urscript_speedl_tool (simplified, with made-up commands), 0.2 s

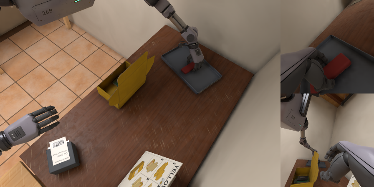R -309 622 253, 40 64 66, 75 -64 17, 40, tips 15 19 125, 23 75 126, 5 74 125, -13 74 122, -34 75 109. L 387 951 743, 1 100 0, -51 0 86, 43, tips 15 -15 124, 23 -75 125, 5 -73 125, -13 -71 122, -33 -71 109. Base. Camera 1769, 4 87 48, 100 -5 0

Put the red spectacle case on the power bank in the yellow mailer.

right: speedl(in_tool([0.000, 0.000, 0.000, 0.00, 0.00, 0.00]), a=5)
right: rq_move(149)
right: set_thumb([0.000, 0.000, 0.000])
right: set_index([0.000, 0.000, 0.000])
right: set_middle([0.000, 0.000, 0.000])
right: set_ring([0.000, 0.000, 0.000])
right: set_little([0.000, 0.000, 0.000])
left: speedl(in_tool([0.001, -0.001, -0.048, 0.00, 0.00, 0.00]), a=5)
left: rq_move(180)
left: set_thumb([0.001, -0.012, -0.002])
left: set_index([0.000, 0.015, -0.002])
left: set_middle([0.000, 0.017, -0.005])
left: set_ring([0.000, 0.000, 0.000])
left: set_little([0.005, 0.013, 0.000])
set_base([0.000, 0.000, 0.00])
